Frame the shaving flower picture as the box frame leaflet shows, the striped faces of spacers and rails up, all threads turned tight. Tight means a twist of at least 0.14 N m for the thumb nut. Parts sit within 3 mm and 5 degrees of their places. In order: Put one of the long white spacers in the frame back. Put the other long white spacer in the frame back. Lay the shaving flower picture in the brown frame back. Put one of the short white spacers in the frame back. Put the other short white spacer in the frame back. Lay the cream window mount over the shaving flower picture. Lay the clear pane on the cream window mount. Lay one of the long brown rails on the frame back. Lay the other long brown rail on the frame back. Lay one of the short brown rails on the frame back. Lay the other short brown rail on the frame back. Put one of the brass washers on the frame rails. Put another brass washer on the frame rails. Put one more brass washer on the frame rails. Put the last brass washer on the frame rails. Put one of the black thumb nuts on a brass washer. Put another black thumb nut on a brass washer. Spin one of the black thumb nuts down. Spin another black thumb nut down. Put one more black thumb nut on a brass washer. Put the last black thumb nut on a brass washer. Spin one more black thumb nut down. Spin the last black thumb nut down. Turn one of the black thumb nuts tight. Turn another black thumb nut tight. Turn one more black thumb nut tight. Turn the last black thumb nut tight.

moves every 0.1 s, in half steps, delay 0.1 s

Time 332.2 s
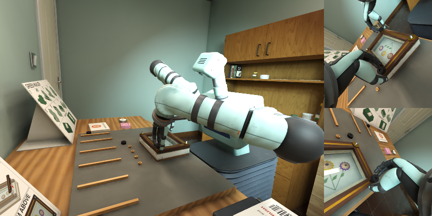C511 R508562429500600500421500561034t513516604i520563605m506562605e494491474 L500562379500600500534500406034t513484605i520438605m506437606e569531325

hold
hold
L501496504
L501498504
hold
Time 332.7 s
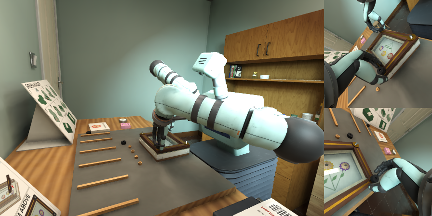C511 R508562429500600500421500561034t513516604i520563605m506562605e494492474 L500562380500600500534500406034t513484605i520438605m506437606e569531325

R502498502
hold
Rt500505500i500496500m500494500 Lt500493500i500505500m500506500
hold
Rt500505500i500496500m500494500 Lt500493500i500505500m500506500
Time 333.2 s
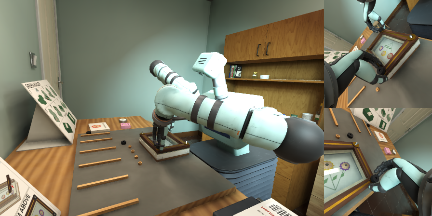C511 R508562429500600500421500561028t513519605i520560605m506558606e494492474 L500562380500600500534500406027t513480605i520441605m506441606e569531325

Rt500504500i500496500m500494500 Lt500494500i500506500m500507500
Rt500504500i500496500m500494500 Lt500495500i500505500m500507500
Rt500504500i500496500m500494499 Lt500495500i500506500m500507499
Rt500504500i500496500m500500499 Lt500500499i500506500m500502499
Rt500502500i500496500 Lt500496499i500501500m500503499
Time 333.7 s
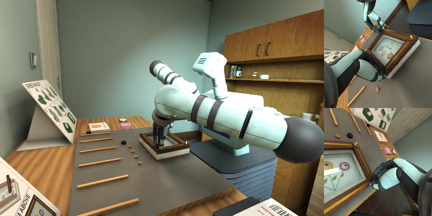C511 R508562429500600500421500561018t513524605i520555605m506554606e494492474 L500562380500600500534500406017t513476605i520447606m506447606e569531325

Rt500499499i500496500 Lt501491498i499502499m499505498
Rt500503499i499500500m499497499 Lt501486496i499504498m499507497
R500498502500524500500t500508498i499498499m499495498e492516491 L502496502500524500500t501488497
R500498502498568500500t500510498i499497499m499494499 L500496502500566500500t501489497
R500498502500598500500i499496499 L500496502500596500500
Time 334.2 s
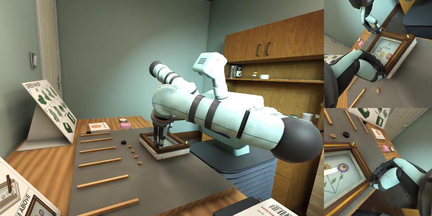C511 R508562429500600500431500572016t513525604i520554605m505554605e494493473 L500562380500600500520500402015t513474605i520447605m505447606e568531326

R500498502500604500500t501509498m500495499 L501496504500604500500
R501498504500604500500t502510498i499495499m500494498 L501496504498606500500t499489496i499506498m500507497
R503498504500604500500t502511497i499494498m500493497 L501496504498606500500t499487496i499507498m500508497
R503498504500606500500e450580527 L503496504498606500500
R501498504500606500500 L503496504498606500500
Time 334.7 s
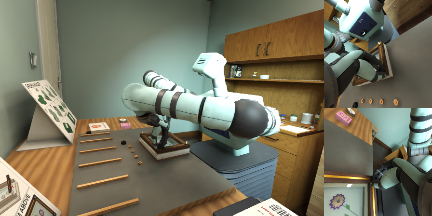C511 R508562429500600500524500597015t513526604i520554605m505553605e486505472 L500563380500600500428500430015t514474605i521447605m505447606e550524339

R500500502500604500500 L503496504498606500500
R502498502500606500500 L503496504498606500500
R502498502498606500500e468590562 L503496504498606500500
R500500502500606500500 L502496502498606500500
R500498502500606500500 L502496502498608500500
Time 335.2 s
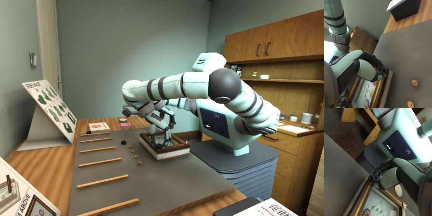C511 R508562429500600499595501531015t513526604i520554605m505553605e475530487 L500563380500600501403500523014t514474605i521447605m505448606e542507356

R502498502500606500500 L502496502498608500500
R502498502500606498500 L502496502498606500500
R502498500500606498500 L502496500500606500500
R502498500500580500500t500506498i500497499m500497499 L502496500500584502500t499493498i499503499m500504499
R502498500500538500500t499500500i500499500m500499500 L502496502500540502500t501500500i500499500m500501500
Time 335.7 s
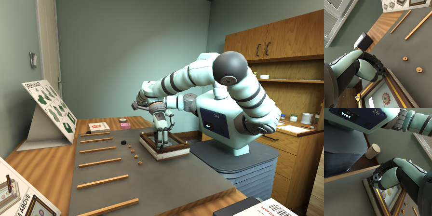C511 R508562429500600500575500434015t513526604i520554605m505553605e473543509 L500562380500600500472500596015t514474605i521447606m505447606e548494359

Rt500499500i500501500m500501500 Lt500501500m500499500
Rt500499500i500502500m500502500 Lt500502500i500499500m500499499
R502498500500474500500t500498500i500503500m500503500 L502498500500476500500t499502500i500498500m500498499
R502498500500432502500t500497500i500503500m500503500 L502498500500434500500t500503500i500497500m500497500
R502498500500404502500t500492500i500507500m500507500 L502498500500404500500t499508500i500492500m500491500
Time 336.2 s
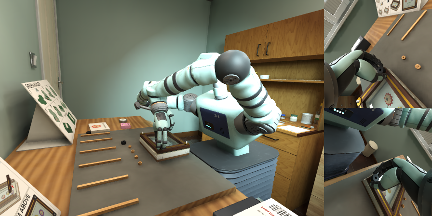C511 R508563429500600500582500442020t513524605i520556605m505556606e473543508 L500562380500600500462500592020t514477605i521445606m505445606e547494360

R504496499500396500500i500505500 L502498500500396500500t499507500e470538503
R504496499500394500500i500504500 L502498500500396502500i499495500m500495500
R504496499500394502500 L504498499500394502500
R504496499498394502500 L506498499500396500500m500500499
R504496499498394502500 L504498499500396500500
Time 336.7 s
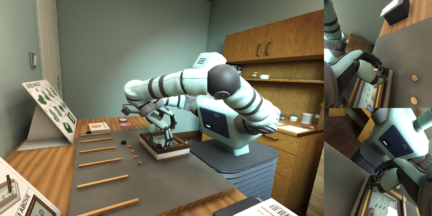C511 R507563429500600500593500537033t513516605i520562605m505562606e474532490 L499562380499600500401499517034t513484605i520437606m505437606e542504358

R504498499500394502500 L502498502500396500500
R504498499500394500500 L504498499500396500500
R502496502500394500500 L504498499500394500500e537578433
R502496502500394500500 L502498502500394500500
R502496502498394500500 L502498502500394502500
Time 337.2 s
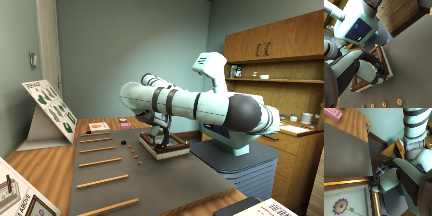C511 R507563429500600500507500600034t513516605i520562605m505562606e487505472 L500562380501600499441500419034t513484605i520437606m505437605e550525338

R503496504498394500500 L503498504500394502500
R503496504500394500500 L501496504500396502500
R502496502500396500500 L501496504500396502500
R502498502500420500500e503482520 L501496506500418502500
R503498504500462500500 L501496506500462502500
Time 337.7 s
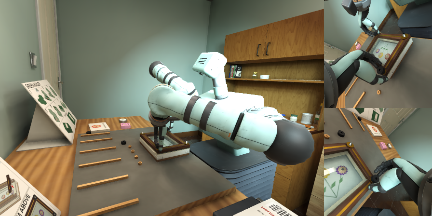C511 R508562429500600500427500568034t513516605i520562605m505562606e494493473 L500562380501600499525499403034t513484605i520437606m505437605e565533327

hold
hold
hold
hold
Rt500504500i500497500m500497500 Lt500496500i500504500m500502501
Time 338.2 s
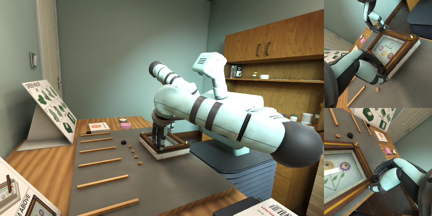C511 R508562429500600500421500561034t513516605i520562605m505562606e494493474 L500562380500600500534500406034t513484605i520437606m505437605e569533326

Rt500506500i500495500m500495500 Lt500494500i500506500m500504501
Rm500494500 L500498502t500494500i500506500m500505500
Rt500505500i500495500m500494500 Lt500494500i500507500m500506500
R500496502t500504500i500495500m500494500 Lt500495500i500507500m500506500
Rt500504500i500495500m500494500 L502496502t500495500i500507500m500506500
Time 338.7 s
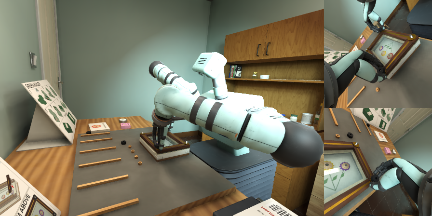C511 R508562429500600500421500561020t513523605i520556605m505555606e494493474 L500562380500600500534500406019t513477605i520446606m505444606e569533326

Rt500504500i500495500m500499500 Lt500499500m500506500
Rt500499500i500495500 Li500501499
Rt500502500i499499500m500497499 Lt500494498i499505498m500503498
R502498502498508500500t500507498i499498499m500494498 L502498502500506500500t501488497i499507498m500504498
R502498502498546500500t501511497i499497498m500493497 L502498502500544500500t501487496i499508498m500504497
R500498502500584500500m500494498 L502496502500586500500t501490497i499507498m500504498
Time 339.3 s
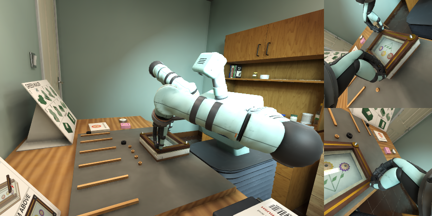C511 R508562429500600500423500563017t513524605i520553606m505553606e493493474 L500562380500600500532500405016t513476605i520448606m505447606e568533326

R500498502502602500500i499495499m500493498 L500496502500604500500t501490497
R500498502500606500500t501511497i499495499 L501496504500606500500t501489497i498508498m500506498
R502498502498604500500t502512497i499494499m500492497 L501496504500606500500t501488497
R502498502500604500500m500491496 L501496504500606500500t501487496i498509497
R500498502500606498500i499493498e449588531 L503496504498606502500
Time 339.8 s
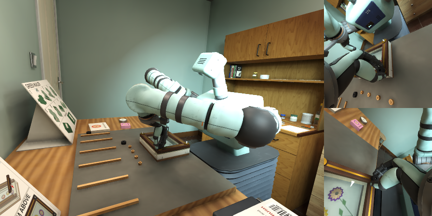C511 R508562429500600499504501600015t512526604i520553606m505554606e487504472 L500563380500600500443500418015t513475605i520448606m506447605e551527337

R500498502498606500500 L503498504498606502500
R500500502500606500500 L501498504498606500500i499508497
R502500502500604500500 L502496502498606500500
R502498502498604500500 L502496502498606500500
R500498502498606500500 L502496502498608500500
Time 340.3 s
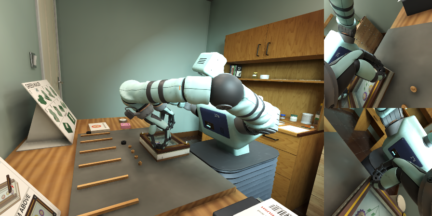C511 R508562429499600500587500550015t513526605i521552606m506553606e475528484 L500563380500600500400500503015t514475604i521448606m506448605e542508355

R500498502498606498500 L502496502500608500500
R502498500498606498500e496558572 L502498502500608500500
R502498500500606500500 L502498500500608502500
R502498500500598500500t501509498i499495499m499494498 L502496500500600502500t499490497i498507498m500504498
R502498500498560500500t500503499i500498499m500498499 L502496502500560500500t500497499i499502499m500501499
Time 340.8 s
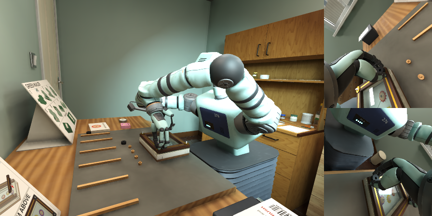C511 R508563429500600501588500452015t513526605i521552605m506553606e473544504 L500563380500600500451500587014t514475604i521448606m506447605e545496360

R502498500498520500500t500499500i500501500m500501500 L502496502500520500500t500501500i500499500m500499500
Ri500502500m500502500 Lt500502500i500499500m500499500
R502498500500492500500t500499500i500502500m500502500 L502498500500492502500t500502500i500499500m500499500
R502498500500454502500t500498500i500503500m500503500 L502498500500454502500t500502500i500498500m500498500
R502498500500414502500t500494500i500506500m500505500 L502498500500414500500t500505500i500493500m500494500
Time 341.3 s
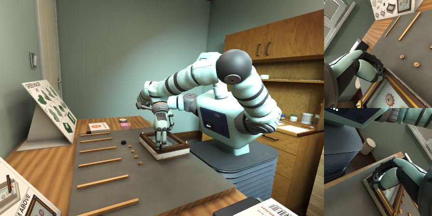C511 R508563429500600500574500432018t513524605i521554606m506555606e473545509 L500563380500600500474500596019t514477604i521446606m506445606e548494359

R502498500500398500500t500492500i499508500m500508500 L502498500500398500500t499507500i500491500m500492500e467536510
R504496499500396500500m500506500 L502498500500396500500i499493499
R504496499498394500500t500497500 L502498500500396500500i499497499
R504496499498394502500 L504496501500396500500
R504496499500394502500 L504496501500396500500
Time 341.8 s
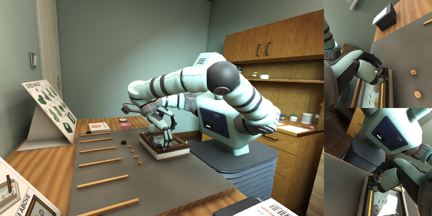C511 R507563429500600500596500528034t513516605i520563606m506563606e474531487 L499563380500600500404500527034t513484604i520437605m506437606e541505357

R504496499500394502500 L504498499500396500500
R504496499498394500500 L504500499500396502500e522580431
R504496501498394500500 L504500499500394502500
R502496502500394502500 L504498499500394500500
R502496502500394502500 L502496502500396500500
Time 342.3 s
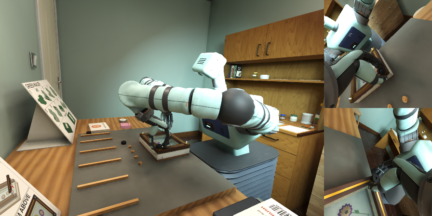C511 R508563429500600500527500596034t513516605i520563606m506563606e485507473 L500563380500600499426499433034t513484604i520437605m506437606e549525339

R502496502500394500500 L503496504500396502500
R503498504500394500500 L503498504500394502500
R503498504500396500500 L501498504500394502500
R500496502500402500500 L501496504500402502500
R500496502500440500500 L501496506502440502500
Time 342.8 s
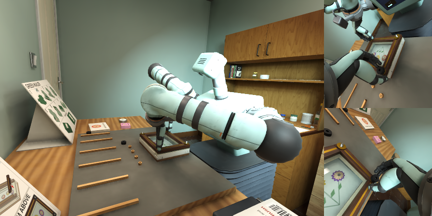C511 R508563429500600500440500580034t513516605i520563606m506563606e493495472 L500563379501600499508499400034t513484604i520437605m506437606e563534328

L501496506502480502500
hold
hold
R503498504500500500500
hold
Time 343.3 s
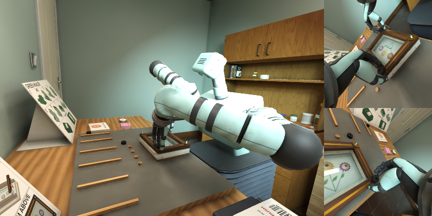C511 R507563429500600500421500562034t513516605i520563606m506563606e494492474 L500563380500600500534500406034t513484604i520437605m506437606e569534325

Rt500507500i500494500m499493500 Lt500494500i500504500m500506500
L500498502
Rt500507500i500494500 Li500504500m500506500
Rt500506499i500494499m500493499 Lt500495500i500504500m500506499
Rt500505500i500494500m500494500 Lt500496500i500504500m500506499
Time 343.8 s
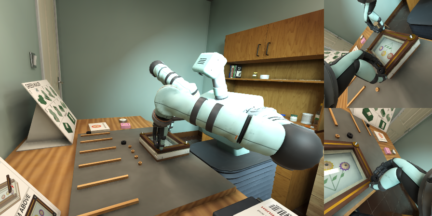C511 R508563429500600500421500561022t513522605i520557606m505557606e494492474 L500563380500600500534500406025t513479605i520441605m506442606e569535325

Rt500505500i500495500m500494500 Lt500496500i500504500m500506500
Rt500501500i500501500m500498499 Lt500496500i500504500m499500500
Rt500505498i499499499m500497498 Lt500501500i500504500m500499500
Rt501510496i499496498m500495497 Li500504500
Rt501512496i499494498m500494497 Lt500497499i500500499m500502499
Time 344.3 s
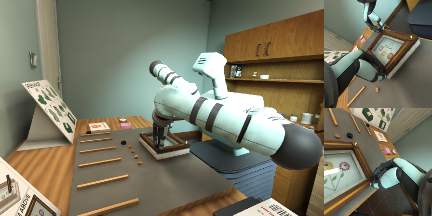C511 R508563429500600500421500562017t513525605i520554605m505554606e494492474 L500562380500600500534500406018t513476605i520446605m505446606e569534325

R500496502498524498500e491516494 L500498502498524500500t500491498i500502499m500505499
R500496502498568498500t501512497m500493498 L500498502498568500500
R500498502500596500500 L500498502500596500500t500491498i499504499m500505498
R500498502500604500500 L501498504500604500500t500491498i499505499
R500496502500604500500 L501496504500606500500t500490497m500506497
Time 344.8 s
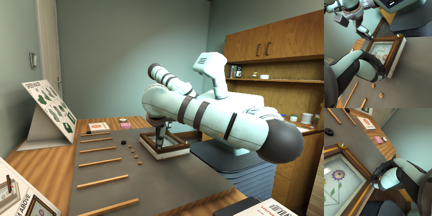C511 R508563429500600500455500589015t513526604i520553605m505553606e492497471 L500563380500600500491500400016t513474604i520446605m506446606e560533330

R501498504500604500500e454570514 L503496504498606500500t500489497i499506499
R503498504500604500500 L503498504498606500500t500488496
R500498502500606500500 L503496504498606500500m499506498
R502498502500606500500 L503496504498606500500i499505498
R502498502498606500500 L503498504500606500500
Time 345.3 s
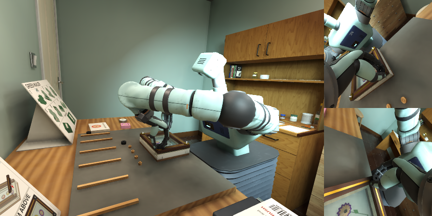C511 R508563429500600500560500580015t513526604i520553605m506554606e478521479 L500563380500600500407500464015t514474604i520447605m505447605e543514349

R500498502498606500500 L502496502500606500500
R502498502500606498500 L504496501498606502500
R502498502500606498500 L504498501498608502500
R502498502500604500500e494562570 L504498501498608500500
R502498502500604500500 L502496502498608500500
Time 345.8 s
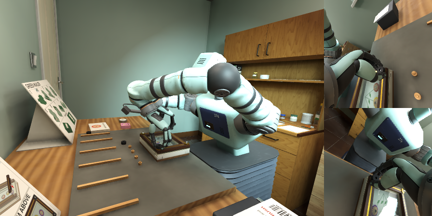C511 R508563429500600499600500501015t513526604i520554605m506553606e473538494 L500563380500600500414500552015t514474604i520447605m505447605e542501360

R502498500500606500500m499492496 L502498500500608500500t498488497
R502496500500582498500t501506498i500497499m500496498 L502498500500582500500t499494498i500503499m500503499
R502496500500538498500t499500500i500499500m500500501 L502496500500538500500t501500500i500500501m500501500
Rt500499500i500501500m500501500 Lt500501500i500499500m500499500
Rt500499500i500502500m500502500 L502498500t500502500i500498500m500498500
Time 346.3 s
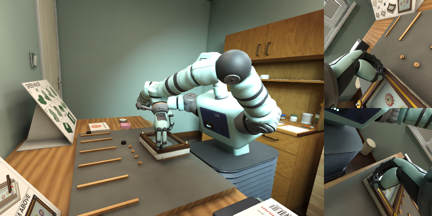C511 R508563429500600500572499431017t513525605i520554605m505554607e473546509 L500563380500600500476501597017t514475604i520446606m505447605e548494359

R502498500500476502500t500498500i500503500m500502500 L502498502500476500500t500502500m500498500
R502498500500434502500t500497500i500503500m500503500 L502498500500434500500t500503500i500497500m500497500
R502498500500404500500t500492500i500508500m500508499 L502498500500404502500t499507500i500493500m500492500e466534512
R504498499500394500500i500506500 L502498500500394502500
R504496499500394502500m500505499 L504498499500394500500m501495500
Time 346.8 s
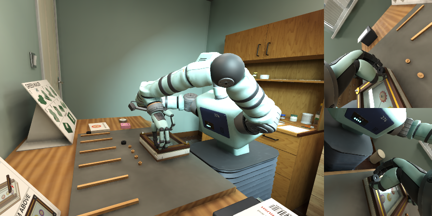C511 R507563430500600500598500478028t513520605i520560605m505560606e473540497 L499563380500600500429500571027t514480605i520441605m505441605e543500361

R504496499500394502500 L504496501500396500500
R504496499500394502500 L504496501500396502500
R504496499498396502500 L504498499500396502500
R504496499498396500500 L504500499500396500500e514576439
R504496499500394500500 L502500500500396500500
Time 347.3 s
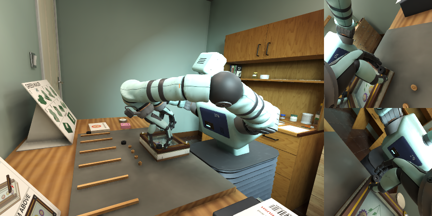C511 R508563429500600500571500571034t513516605i520563605m505563605e478520479 L500562380499600499403499477033t513483604i520437605m506438605e543515348

R502496502500394500500 L502498500502396500500
R502496502498394500500 L504496501500394502500
R504498501498394500500 L504498501500394502500
R503496504500394502500 L503498504500394502500
R501496504500394502500 L501496504500396502500
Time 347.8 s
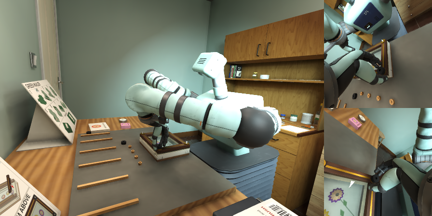C511 R508563429500600500487501599034t513516605i520563605m505563605e489502471 L500563380500600499458499409033t513483604i520437605m506438605e554530334

R500496502500394500500 L501496504500394502500
R502498502500420500500e503482520 L501496504502418502500
R503498504500462500500 L501496504502462502500
hold
hold
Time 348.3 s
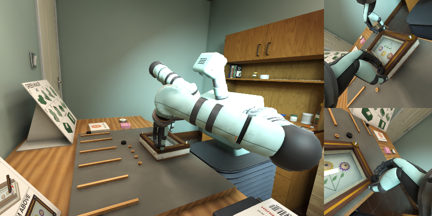C511 R508563429499600500421499561034t513516605i520563605m505563605e493493474 L500562380500600500534500406033t513483604i520437605m506438605e568535325

hold
hold
Rt500504500i500498500m500497500 Lt499497500i500502500m500503500
Rt500506500i500495500m500495500 L501498504t499495500i500505500m500505500
Rt500506500m500495500 L501498504t500495500m500506500
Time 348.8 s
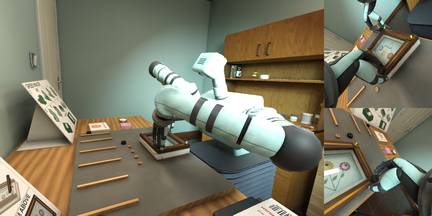C511 R508563429500600500421500561033t513517605i520562605m505563605e493493474 L500563380500600500534500406033t513483605i520438605m506438605e568535325

Rt500505500i500495500m500495500 Lt500495500i500505500m500506500
Rt500505500i499495500m500495500 Lt500496500i500505500m500506500
Rt500504500m500495500 Lt500496500i500505500m500506500
Rt500504500i500495500m500495500 Lt500496500i500505500m500506500
Rt500499500i500496500m500499500 Lt500501500i500505500m500501499
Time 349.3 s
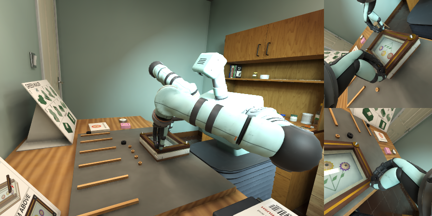C511 R508563429500600500421500561018t513524605i520555605m505555605e493493474 L500563380500600500534500406018t513477605i520446605m506447606e568535325

Ri500495500 Lt500499500i500501500m500502499
R502498502500508500500t500506499i500499500m500497499 L502496502500508500500t500494498i499502499m500504498
R502498502500546498500t501512497i499498499m500495498 L502498502498544500500t501488497i499503499m499506498
R500498502498584498500 L502498502498584500500t501490497
R500498502500602500500i499496498 L500496502500602500500i500504499m500507498
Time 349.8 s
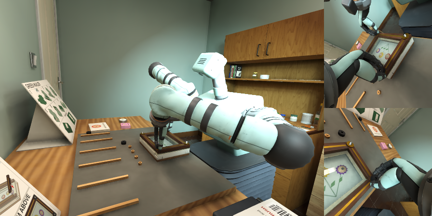C511 R508563429500600500438501579016t513525605i520553606m506554605e493494473 L500563380500600499511499401016t513475604i520447605m505447606e566535327

R500498502500606500500t501511497i499495498m500495498 L501496504500606500500t500490497i499505498m500507497
R500498502500604500500t502512496m500494497 L501498504500606500500t500489497i499506498m500508497
R501498504500604500500i499494498m499493497 L503496504498606500500i499506498
R503498504500604500500e449588533 L503496504498606500500
R502498502500604500500 L501496504498606500500
